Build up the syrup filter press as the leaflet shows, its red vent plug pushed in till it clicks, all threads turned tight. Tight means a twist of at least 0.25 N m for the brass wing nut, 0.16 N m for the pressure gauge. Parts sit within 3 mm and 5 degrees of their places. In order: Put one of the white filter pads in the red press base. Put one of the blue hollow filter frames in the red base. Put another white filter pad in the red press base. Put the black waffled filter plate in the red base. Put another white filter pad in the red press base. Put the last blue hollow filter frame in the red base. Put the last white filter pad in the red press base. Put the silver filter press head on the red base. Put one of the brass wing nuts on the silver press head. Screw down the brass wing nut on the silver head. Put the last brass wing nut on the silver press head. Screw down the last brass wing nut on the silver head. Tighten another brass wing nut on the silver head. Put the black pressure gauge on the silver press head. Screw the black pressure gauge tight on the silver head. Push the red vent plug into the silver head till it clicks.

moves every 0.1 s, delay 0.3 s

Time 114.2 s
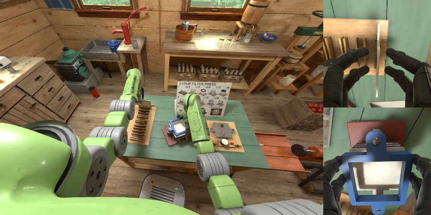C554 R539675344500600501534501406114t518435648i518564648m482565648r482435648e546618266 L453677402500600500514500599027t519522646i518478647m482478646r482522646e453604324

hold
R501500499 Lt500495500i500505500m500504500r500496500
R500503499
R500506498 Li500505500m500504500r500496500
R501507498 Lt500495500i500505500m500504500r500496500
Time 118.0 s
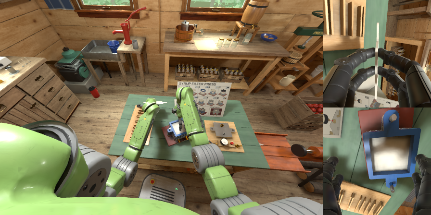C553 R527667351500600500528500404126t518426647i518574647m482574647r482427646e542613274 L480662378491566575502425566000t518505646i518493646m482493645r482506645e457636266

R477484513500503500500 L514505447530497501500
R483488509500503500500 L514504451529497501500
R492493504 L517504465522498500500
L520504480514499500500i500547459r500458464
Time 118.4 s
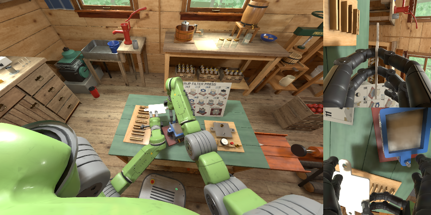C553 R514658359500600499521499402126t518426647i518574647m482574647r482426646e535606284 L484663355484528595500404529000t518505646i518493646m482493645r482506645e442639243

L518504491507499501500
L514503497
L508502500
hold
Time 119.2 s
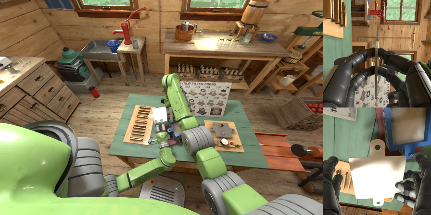C553 R510656360500600499519499402126t518426647i518574647m482574647r482426646e532603287 L494665343481500598500400500000t518505646i518493646m482493645r482506645e439642248

Lr500458465
L501499500
hold
L500500499
hold
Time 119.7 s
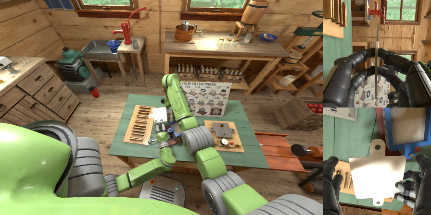C553 R510656360500600499519499402126t518426647i518574647m482574647r482426646e532603287 L494665343481501598500400501000t518505646i518493646m482493645r482506645e439642248

hold
R497503498501500500500
R494507497502501501500
R492512496502501501500
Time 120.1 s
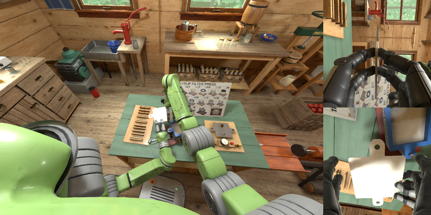C553 R511656360500600499519499402126t518426647i518574647m482574647r482426646e532603287 L494665343481501598500400501000t518505646i518493646m482493645r482506645e440642248

R492514497502501500500
R495511498
R497507498501500500500
R499504498
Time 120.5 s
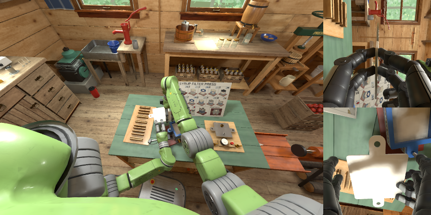C553 R508659360499600501518501402126t518426647i518574647m482574647r482426647e532606286 L494665343481501598500400501000t518505646i518493646m482493645r482506645e440642248

hold
hold
hold
Rt500506500i500495500m500495500r500506500
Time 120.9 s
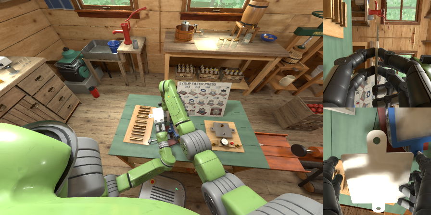C553 R506663359499600502518503402126t518426647i518574647m482574647r482426647e531608285 L494665343481501598500400501000t518505646i518493646m482493645r482506645e440642248

Rt500511500i500489500m500489500r500511500
Rt500511500i500489500m500489500r500512500 Li500547458m500544463r500458466
Rt500501501i500497501m500498501r500503501
Rt500509503i500484504m500484504r500516504
Rt500519504i500469505m500469505r500531505
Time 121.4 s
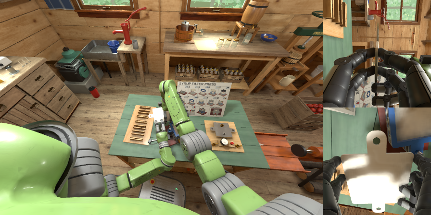C553 R506663359499600503518503402117t518433647i518567647m482567647r482434647e531608285 L494665343481501598500400501000t518505646i518493646m482493645r482506645e440642248

Rt500525503i500462503m500462503r500538503
hold
hold
hold
Lt500482490i500529483m500526485r500476486
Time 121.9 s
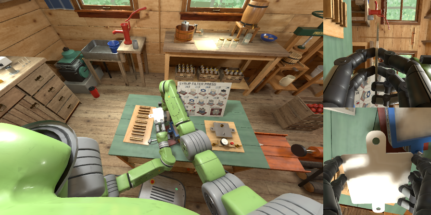C553 R506663359499600503518503402114t518435648i518565648m482565648r482435648e531608285 L494665343481501598501400501000t518505646i518493646m482493645r482506645e440642248

Lt500499500i500501500m500501500r500499500
Lt500501500i500499500m500499500r500501500
Lt500501500i500499500m500499500r500501500
Lt500501499i500499499m500499499r500501499
Lt500502499i500499499m500499499r500502499
Lt500506500i500494500m500495500r500506500
Li500494500m500493501
Li500496500m500496501
Lr500502501
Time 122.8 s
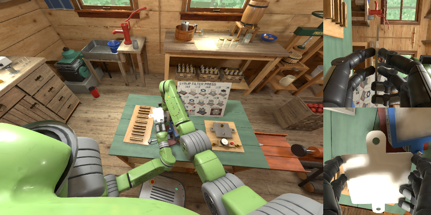C553 R506663359499600502518503402114t518435648i518565648m482565648r482435648e531608285 L494665343481501598500400501004t518509646i518489646m482489646r482509645e440642248

R501499499 Lt500501500
L501499498
L500499496
R501499499 L499499494
R502499499 L498499490500500499500
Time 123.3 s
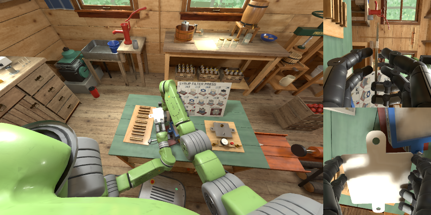C553 R507663360499600503518503402114t518435648i518565648m482565648r482435648e531608285 L494665343481500598500400501014t518515646i518485646m482485647r482515647e440642248

R502499499 L495499484499500498500
R506500499 L491499489494499492500
R514501497500499500500 L487498504487497483500
R521502495500498500500 L484498516481495476500
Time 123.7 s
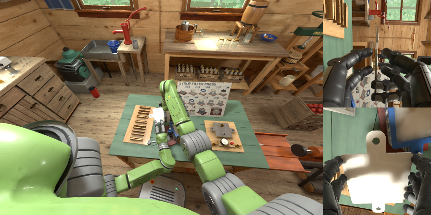C553 R507663360499600502518503402114t518435648i518565648m482565648r482435648e531608285 L493665340481501598499400501014t518515646i518485646m482485647r482515647e438642248

R524503492500497500500 L482498521479494473500
R527505488499496500500 L482497523478492473500
R530507484499496500500 L482496524478489473500
R531508483499495500500 L482496524478487474500
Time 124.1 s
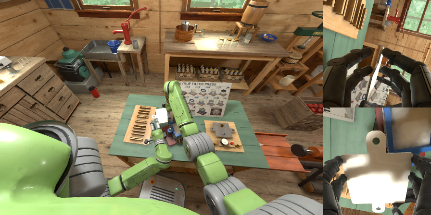C553 R514664358499600502520503402114t518435648i518565648m482565648r482435648e534609283 L487665343480528594472407522014t518515646i518485646m482485647r482515647e434640244

R531509482499495499500 L482497525477485476500
R529508483499495499500 L483498525476484478500
R525508485499495499500 L483498525476482479500
R521506487499496499500 L482498526476480481500
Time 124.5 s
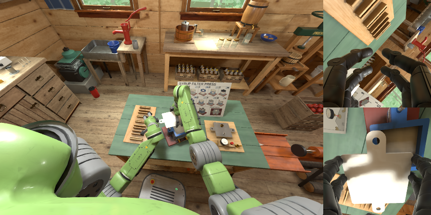C553 R526667352499600501527502404114t518435648i518565648m482565648r482435648e540613277 L478666353484564575434436540014t518515646i518485646m482484647r482515647e443639242

R518505489499497499500 L481498526475479484500
R512503492e505497494 L481498526474478486500e507488541
L481498526474477488500
L483498523475479491500
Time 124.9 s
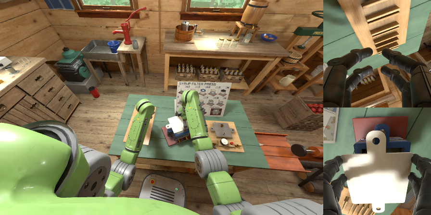C553 R537670346500600501533501406114t518435648i518565648m482565648r482435648e544616270 L470666364490590544409474533014t518515646i518485646m482485647r482515647e455636263

R500500499 L487498517482484494500
L492500509489490496500
hold
hold
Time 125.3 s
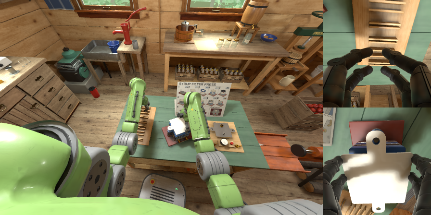C553 R539672344500600500534500406114t518435648i518565648m482565648r482435648e546616267 L463666374498600507400497507014t518515646i518485646m482485647r482515647e457624292

L501499497500500500500
L501499499
hold
hold
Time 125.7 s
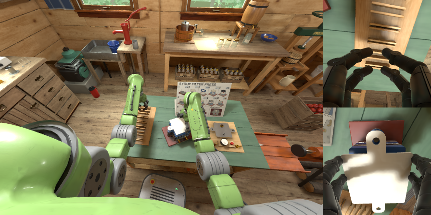C553 R539672344500600500534500406114t518435648i518565648m482565648r482435648e546616267 L461667375500600500400500501014t518515646i518485646m482485647r482515647e456619299

hold
hold
R501501498
R501502498501500501500
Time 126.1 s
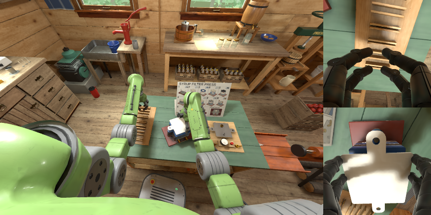C553 R539672344500600500534500406114t518435648i518565648m482565648r482435648e546616267 L462667375500600500400500501014t518515646i518485646m482485647r482515647e456619299

R501504499
R500504499
R500504499
R500504499
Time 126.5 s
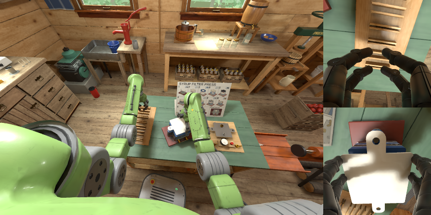C553 R539672344499600501534501406114t518435648i518565648m482565648r482435648e546617267 L462667375500600500400500501014t518515646i518485646m482485647r482515647e456619300

R501504499
R501504498
R500504498
R500504499
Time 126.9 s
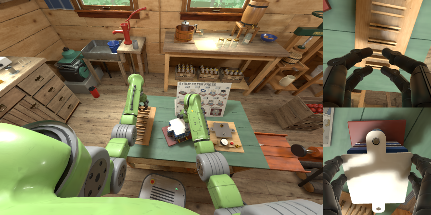C553 R539675344499600501534501406114t518435648i518565648m482565648r482435648e546618267 L462667375500600500400500501014t518515646i518485646m482485647r482515647e456619299

R500504499
R500505499
R500504499
R501503499
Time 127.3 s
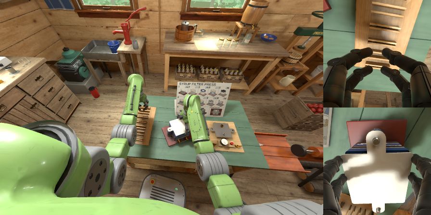C553 R539677344499600501534501406114t518435648i518565648m482565648r482435648e546618267 L462667375500600500400500501014t518515646i518485646m482485647r482515647e456619300

hold
hold
R500499498
hold
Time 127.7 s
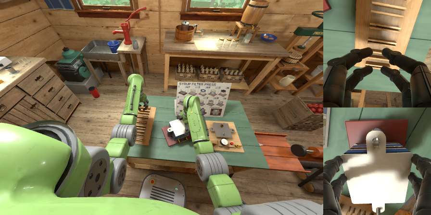C553 R539679344499600500534501406114t518435648i518565648m482565648r482435648e546619267 L462667375500600500400500501014t518515646i518485646m482485647r482515647e456619299

hold
R500501499
R500502499500500499500
R500503499
R500503499
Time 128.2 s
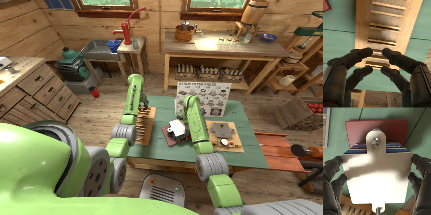C553 R539679344499600501534501406114t518435648i518565648m482565648r482435648e546619267 L462667375500600500400500501014t518515646i518485646m482485647r482515647e456619299

hold
Rt500521502i500464502m500464502
R501502498
hold
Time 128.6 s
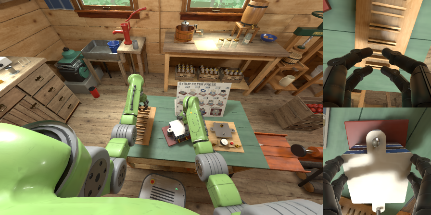C553 R539680345500600501534501406111t518437648i518563648m482563648r482437648e546620267 L462667375500600500400500501014t518515646i518485646m482485647r482515647e456619300

R500500499
hold
hold
hold
R500499499
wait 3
Rt500522503i500466503m500466503r500536503
R501500499t500510502i500484503m500484503r500517503
R501501499t500499500i500500501m500500501r500500501
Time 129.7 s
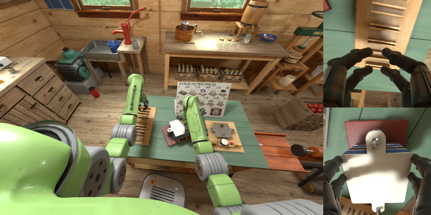C553 R539679345500600501534500406114t518435648i518564648m482564648r482435648e546620267 L462667375500600500400500501014t518515646i518485646m482485647r482515647e456619300

R501502499i500501500m500501500r500499500
Rt500498500i500501500m500501500r500499500
Rt500498500i500501500m500501500r500499500
Rt500497500i500502500m500502500r500497500
Rt500494500i500504500m500504500r500495500
Rt500495499i500505499m500505499r500496499
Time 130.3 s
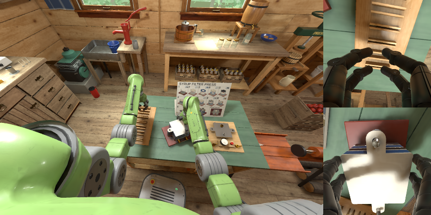C553 R539680345500600501534500406120t518431648i518567648m482567648r482432648e546620267 L462667375500600500400500501014t518515646i518485646m482485647r482515647e456619300

Ri500504499
Rt500500499m500502499r500499499
Ri500502499
R500498498r500499500
R500497498m500501500r500499500
R500495499
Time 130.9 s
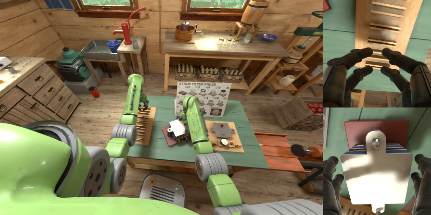C553 R539680345500600501534501406126t518426647i518573647m482573647r482427647e546620267 L462667375500600500400500501014t518515646i518485646m482485647r482515647e456619300

R501488499
R503479499
R513478499500502500500
R528482499500505500500
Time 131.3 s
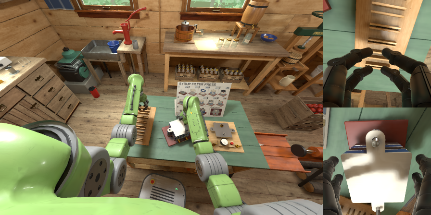C553 R539679344500600501534501406126t518426647i518574646m482574647r482426647e546619267 L462667375500600500400500501014t518515646i518485646m482485647r482515647e456619300

R541489499500506500500
R550495500500506500500
R553499500499506500500
R553500499499506500500
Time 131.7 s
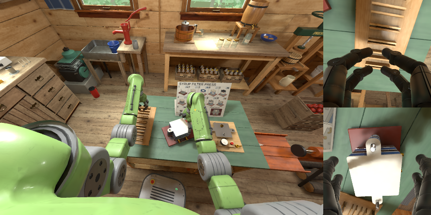C553 R545671344500600501530501405126t518426647i518574646m482574647r482426647e548617267 L462667375500600500400500501014t518515646i518485646m482485647r482515647e456619300

R553499499500506499500
R553499499500506499500
R552499499500506499500
R552499499500506499500
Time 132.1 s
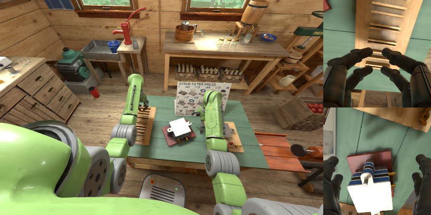C553 R567670345499600500521500402126t518426647i518574646m482574647r482426647e555615268 L461667375500600500400500501014t518515646i518485646m482485647r482515647e456619300

R553499499500506499500
R553499500501506499500
R550503500501506499500
R546509499500506499500
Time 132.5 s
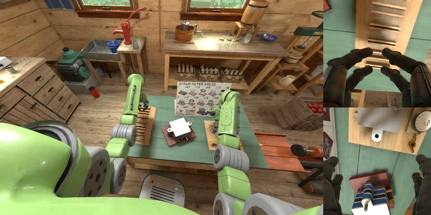C553 R590670345500600500512500401126t518426647i518574646m482574647r482426647e564613272 L461667375500600500400500501014t518515646i518485646m482485647r482515647e456619299

R538521499500506500500
R529535499501507499500
R520537499501506499500
R514529500501504499500
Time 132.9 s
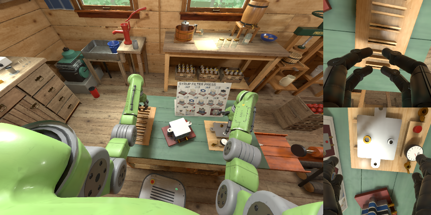C553 R612672345500600500503500400126t518426647i518574646m482574647r482426647e575610277 L461667375500600500400500501014t518515646i518485646m482485647r482515647e456619299

R507517500501502499500
R501507499
hold
hold
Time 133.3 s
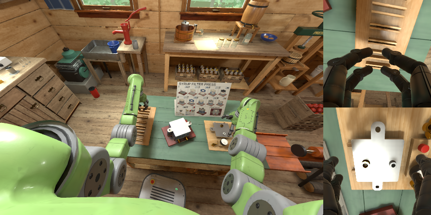C553 R623686345499600499495499400126t518426647i518574646m482574647r482426647e581612281 L461666375500600500400500501014t518515646i518485646m482485647r482515647e456619299

hold
hold
hold
R498499499
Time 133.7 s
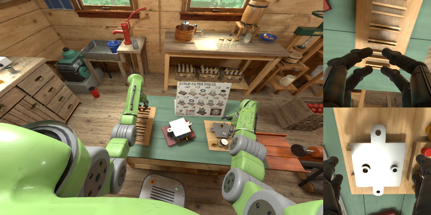C553 R624688345500600500494500400126t518426647i518574646m482574647r482426647e582612281 L461666375500600500400500501014t518515646i518485646m482485647r482515647e456619299

hold
R498499499
hold
hold
R500504498500501500500
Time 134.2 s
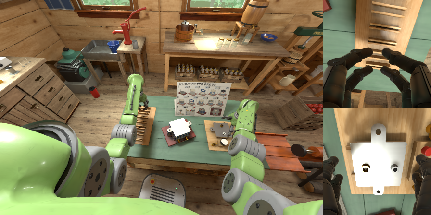C553 R623688345500600500494500400126t518426647i518574646m482574647r482426647e581612280 L461667375500600500400500501014t518515646i518485646m482485647r482515647e456619299

R500511497
R499515497500501500500
R499517497
R499516498
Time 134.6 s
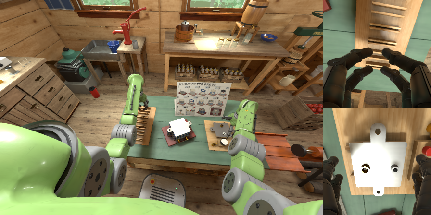C553 R623690345500600500493500400126t518426647i518574646m482574647r482426647e581613281 L461667375500600500400500501014t518515646i518485646m482485647r482515647e456619299

R499514498
R499510499
R500507499
hold
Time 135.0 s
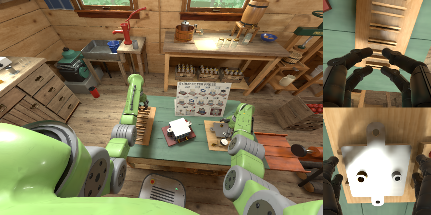C553 R623697344500600499493499400126t518426647i518574646m482574647r482426647e582614281 L461666375500600500400500501014t518515646i518485646m482485647r482515647e456619299

hold
hold
hold
hold
hold
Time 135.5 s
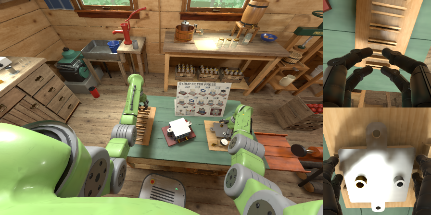C553 R623700344500600500493500400126t518426647i518574646m482574647r482426647e582614282 L461667375500600500400500501014t518515646i518485646m482485647r482515647e456619299

hold
Rt500505500i500495500m500495500r500505500
R499498498
Rt500505500i500495500r500504500
Rt500504500i500495500m500497499r500504500
Ri500495500m500497499r500504500
R499499499t500498500i500495500m500496500r500504500
Ri500501500m500495500r500499500
